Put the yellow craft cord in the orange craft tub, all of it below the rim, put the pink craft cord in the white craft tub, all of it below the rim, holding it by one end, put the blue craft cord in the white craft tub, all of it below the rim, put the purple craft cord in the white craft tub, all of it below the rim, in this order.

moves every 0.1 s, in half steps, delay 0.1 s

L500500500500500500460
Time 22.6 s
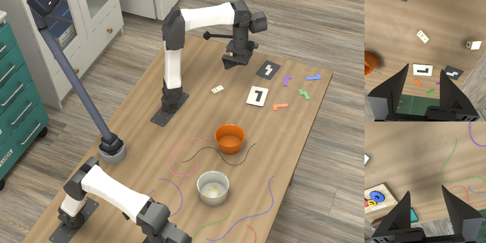C549 R455851423499600502555499584075 L526839615501600501553499585075

L499500490500502498460
L497500472502502496461
L494500443503508494500
L486504406505514492500
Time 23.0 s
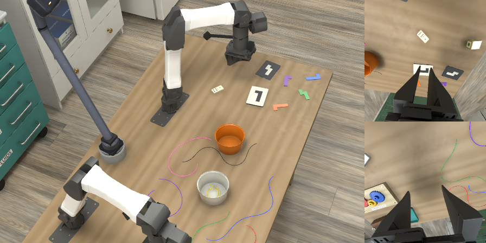C549 R455851423499600502555499584075 L526839614501600501553499585022

L480504375505520490500
L476508356505522489500
L476512349505520489500
L481518347505518490500
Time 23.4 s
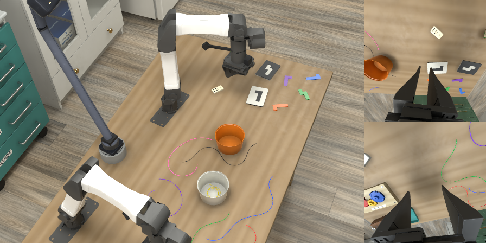C549 R455851423499600502555499584075 L523840596503600502565497576022

L487522348503516490500
L491524344501516490500
L489526342501516490500
L487528340501516492500
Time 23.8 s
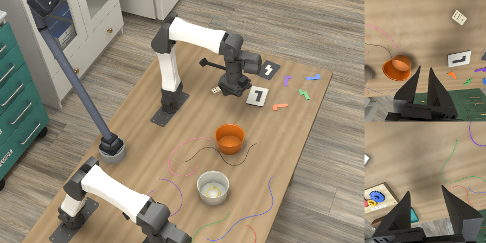C549 R455851423499600502555499584075 L520842573507600501576494565022

L486526335501516492500
L489518330497516488500
L489510326494516485500
L487512322493516487500
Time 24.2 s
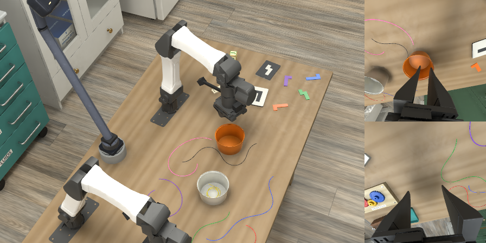C549 R455851423499600502555499584075 L516846550507600502584493553022

L483514323495518489500
L483514327499520494500
L480516331499520494500
L478518335500522496500
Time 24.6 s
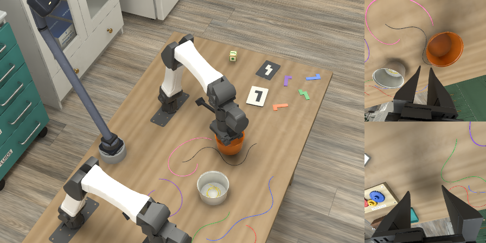C549 R455851423499600502555499584075 L513848525511599498590491542022

L474530350502524496500
L472546372504528498500
L476560407506526501500
L482568442506520501500
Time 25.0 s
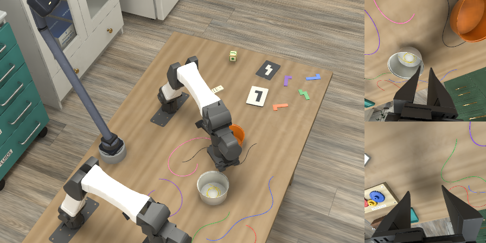C549 R455851423499600502555499584075 L510851501512599493595490531022

L493558471506514501500
L500538482
hold
hold
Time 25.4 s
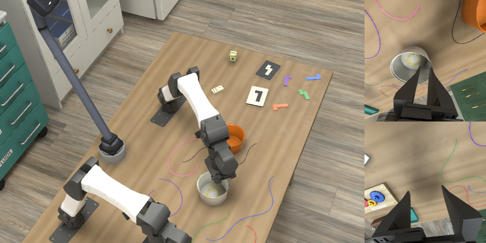C549 R455851423499600502555499584075 L508857496511599494596491525022

L501522494502506500496
L497516492500514502500
L491512487496522504500
L492512481492536503500
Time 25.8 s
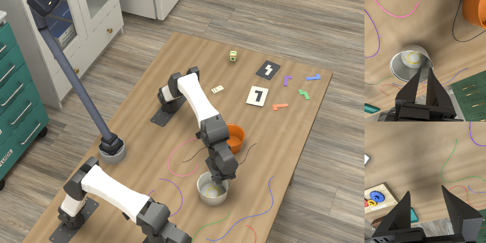C549 R455851423499600502555499584075 L509857496512599493597490524018

L491514473488548503500
L492512467484558502500
L492508459478564502500
L495502453476568499500
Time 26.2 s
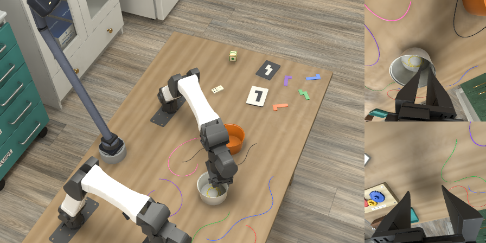C549 R455851423499600502555499584075 L508862495508599491599493508018

L497498451472568499500
L498498449472570499500
L497500451472570499500
L497502453474570499500
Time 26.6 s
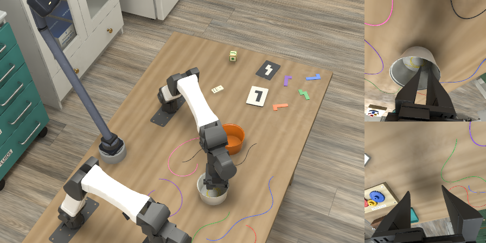C549 R455851423499600502555499584075 L508865491503598483598494482018

L497506455476566499500
L496518463480556500500
L497530470484542500500
L496540479488530501500
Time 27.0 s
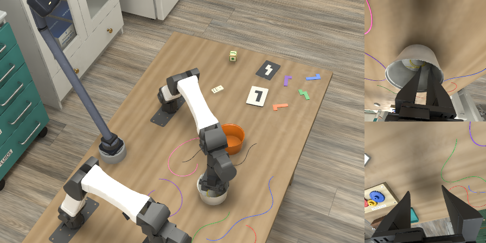C549 R455851423499600502555499584075 L508869487496597476591493458018

L498546486492520501500
L497546488494512501500
L499546490496508502500
L499546492498506502500
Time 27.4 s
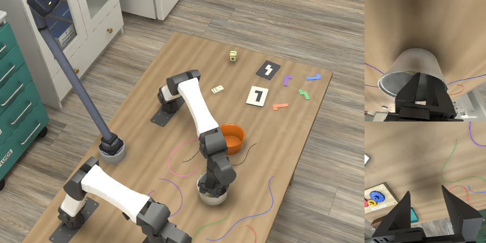C549 R455851423499600502555499584075 L508874486494597475587493451018

L497546494
L496546498
L494546499
hold
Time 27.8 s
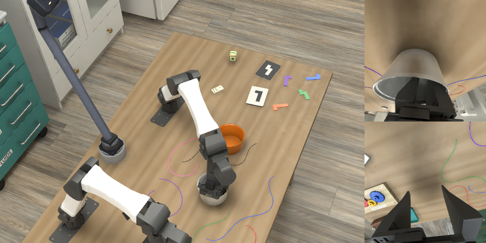C549 R455851423499600502555499584075 L508875485494596473587491451018

L494546501
hold
L496546502
L496546502502504502482
hold
L496546504504504502500
L495546508
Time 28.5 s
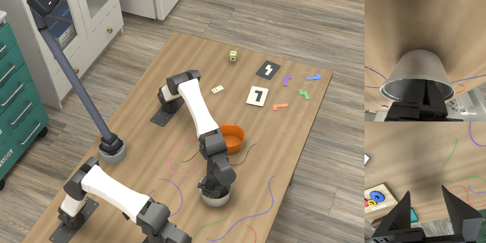C549 R455851423499600502555499584075 L508875485494596472587491451000

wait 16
L495546508
hold
hold
hold
hold
hold
L496516504
L496488502506502501500
L494462501512500497500
L490436501517498496500
L485402504517496490500
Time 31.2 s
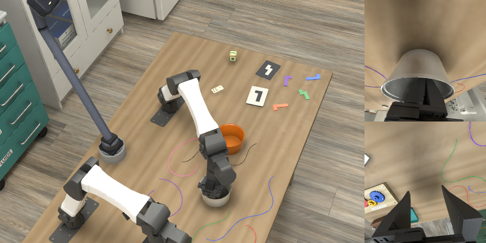C549 R455851423499600502555499584075 L508874484494596472586491451000

L478378518518492484500
L477366542518490482500
L483364566516486480500
L499378600516480482500
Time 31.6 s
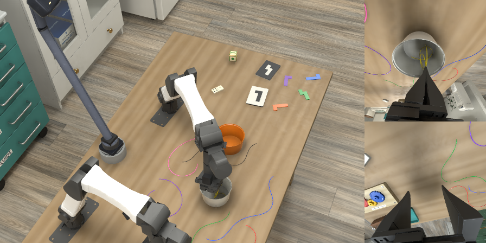C549 R455851423499600502555499584075 L507858481501596473586486451000

L518390633512474483500
L533398655507468487500
L543416672507462493500
L559436680507456495500
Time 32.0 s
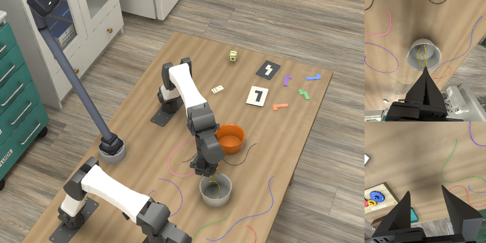C549 R455851423499600502555499584075 L507844493509597478588482456000

L565452676506452497500
L558460671504452496500
L549458660502454496500
L538458645498458496500
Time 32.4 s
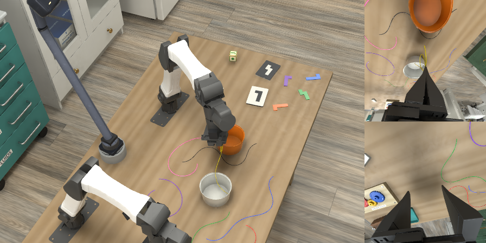C549 R455851423499600502555499584075 L516836517515597482595481475000

L530460628498462496500
L519472603498470496500
L512482578500476498500
L502494553
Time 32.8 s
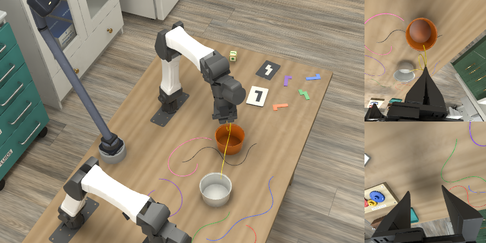C549 R455851423499600502555499584075 L523830535521596483597478493000

hold
hold
hold
hold
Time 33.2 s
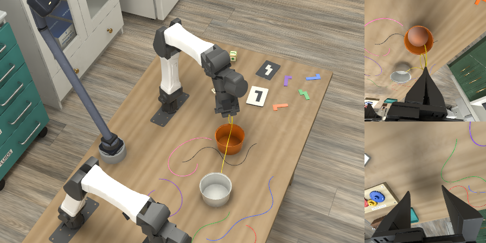C549 R455851423499600502555499584075 L524830539521596484598478498000

hold
hold
hold
hold
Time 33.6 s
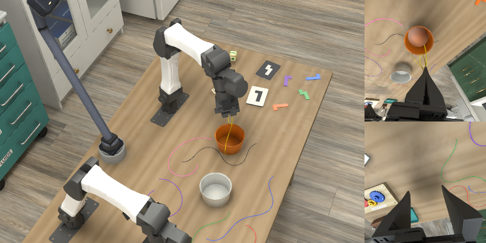C549 R455851423499600502555499584075 L524830539521596484598478498000

hold
hold
hold
hold
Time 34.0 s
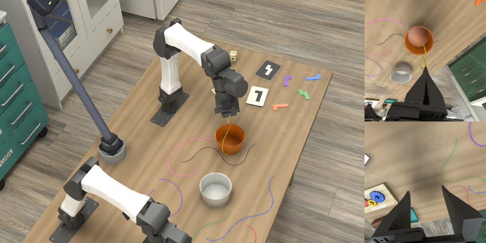C549 R455851423499600502555499584075 L524830539521596484598478498000

hold
hold
hold
hold
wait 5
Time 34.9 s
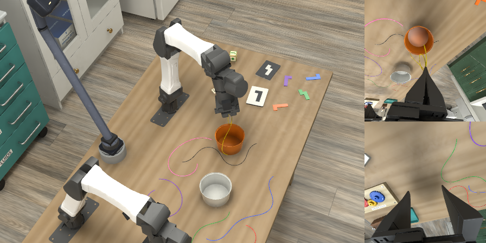C549 R455851423499600502555499584075 L524830539521596484598478498000

hold
hold
hold
hold
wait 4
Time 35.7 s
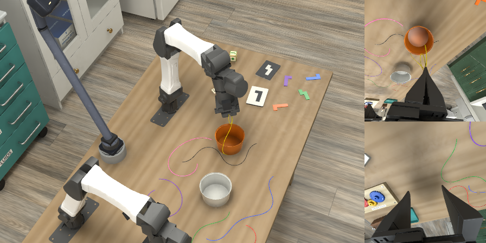C549 R455851423499600502555499584075 L524830540521596484598478498000

hold
hold
hold
hold
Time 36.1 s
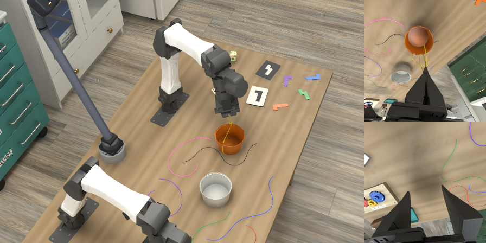C549 R455851423499600502555499584075 L524830540521596484598478498000

hold
hold
hold
hold
hold
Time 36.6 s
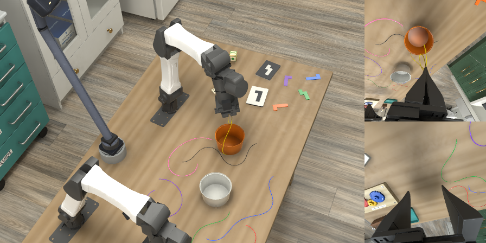C549 R455851423499600502555499584075 L524830540521596484598478498000

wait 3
L495484511500496498500
L495470510498496498500
L493456509495496493500
L493438509491496489500
L491420505486496482500
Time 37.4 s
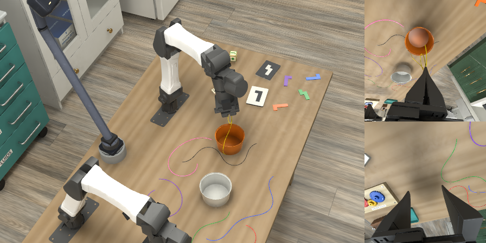C549 R455851423499600502555499584075 L523829540521597485598479498000

L487408509482496480500
L485398510481498476500
L483396510479498476500
L487402509477498473500
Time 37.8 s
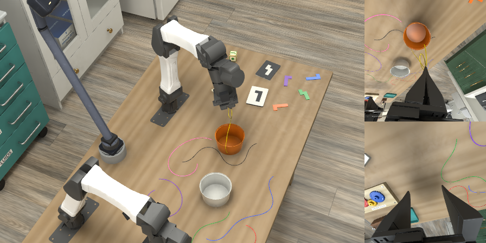C549 R455851423499600502555499584075 L523821540527594479596472500000

L493414507477498475500
L495432506480496480500
L498448500484496482500
L500460496
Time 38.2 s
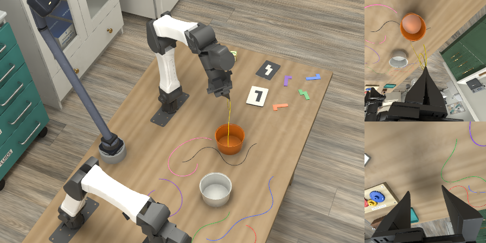C549 R455851423499600502555499584075 L522810541537588470593462503000

L501470494489498489500
hold
hold
hold
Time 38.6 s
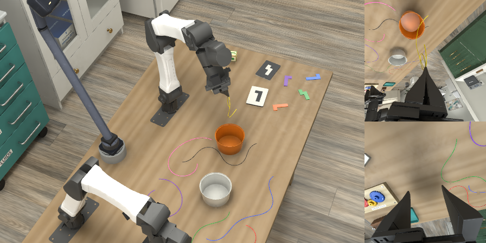C549 R455851423499600502555499584075 L521808541539587469592460503000

hold
hold
hold
hold
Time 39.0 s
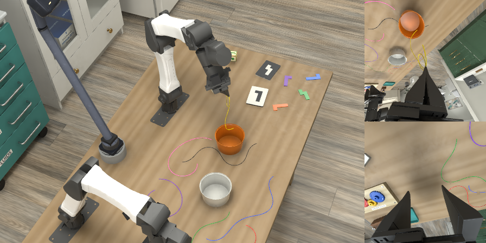C549 R455851423499600502555499584075 L521808541539586468592460504000

hold
hold
hold
hold
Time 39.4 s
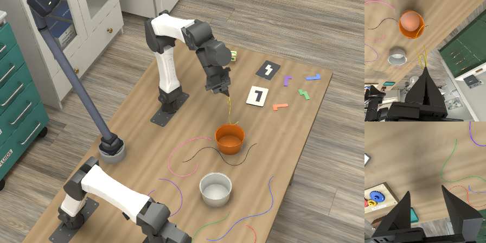C549 R455851423499600502555499584075 L521808541539586468592460504000

hold
hold
hold
hold
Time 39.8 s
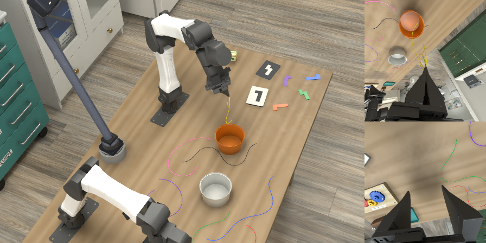C549 R455851423499600502555499584075 L521808541539586468592460504000

hold
hold
hold
hold
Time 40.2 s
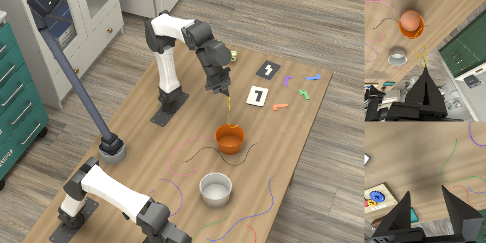C549 R455851423499600502555499584075 L521808541539586468592460504000

hold
hold
hold
hold
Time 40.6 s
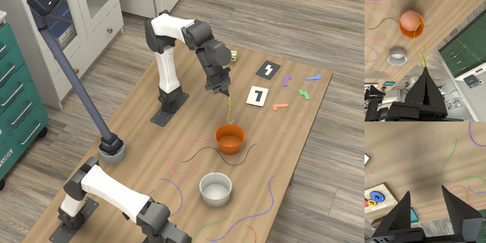C549 R455851423499600502555499584075 L521808541539586468592460504000

hold
hold
hold
hold
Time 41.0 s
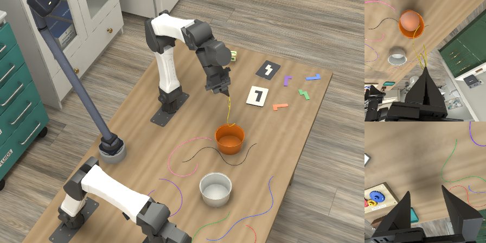C549 R455851423499600502555499584075 L521808541539586468592460504000

hold
hold
hold
hold
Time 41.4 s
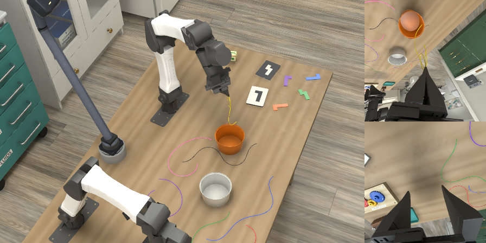C549 R455851423499600502555499584075 L521808541539586468592460504000

hold
hold
hold
hold
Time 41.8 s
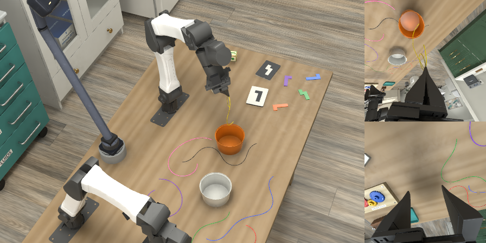C549 R455851423499600502555499584075 L521808541539586468592460504000

hold
hold
hold
hold
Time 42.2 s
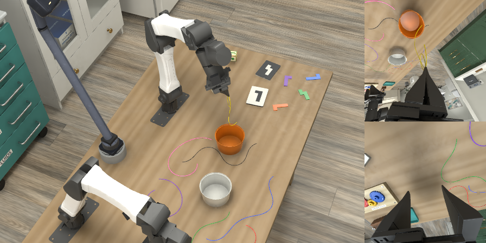C549 R455851423499600502555499584075 L521808541539586468592460504000

hold
hold
hold
hold
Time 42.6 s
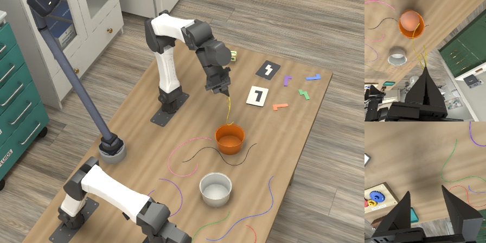C549 R455851423499600502555499584075 L521808541539586468592460504000

hold
hold
hold
hold
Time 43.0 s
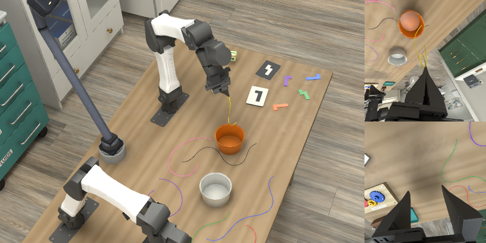C549 R455851423499600502555499584075 L521808541539586468592460504000

hold
hold
hold
hold
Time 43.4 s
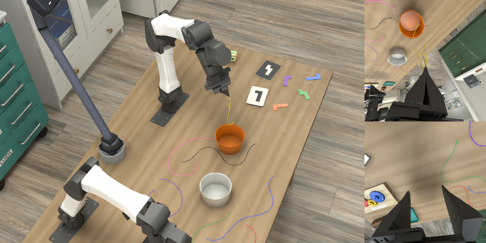C549 R455851423499600502555499584075 L521807541539586468592460504000

hold
hold
hold
hold
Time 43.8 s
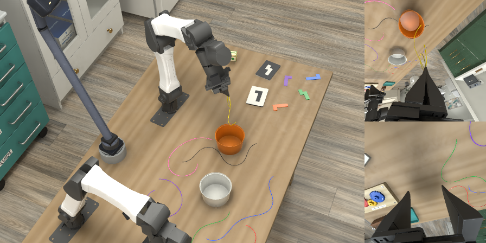C549 R455851423499600502555499584075 L521807541539586468592460504000

hold
hold
hold
hold
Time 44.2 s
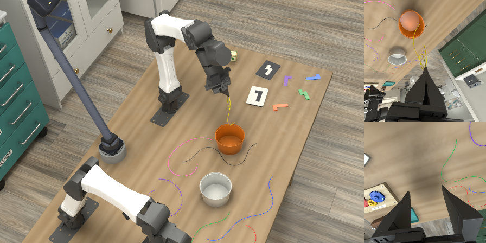C549 R455851423499600502555499584075 L521807541539586468592460504000

hold
hold
hold
hold
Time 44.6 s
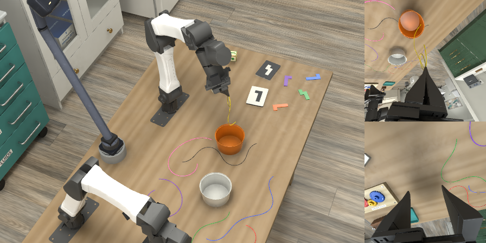C549 R455851423499600502555499584075 L521807541539586468592460504000

L503484494493498493500
L499514488502496500500
L496550479509494509500
L493592475516496518500
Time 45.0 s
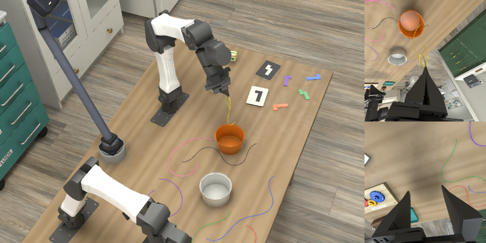C549 R455851423499600502555499584075 L521807540539586468591460504000

L493636475523496527500
L502668482527498529500
L511678491525502529500
L518674498521502526500
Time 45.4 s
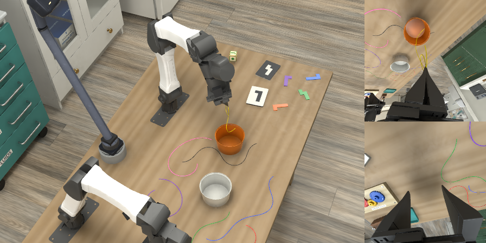C549 R455851423499600502555499584075 L520821539531592477595468501000

L526666501517502526500
L530662503515502524500
L528662503515502524500
L520658502512504519500
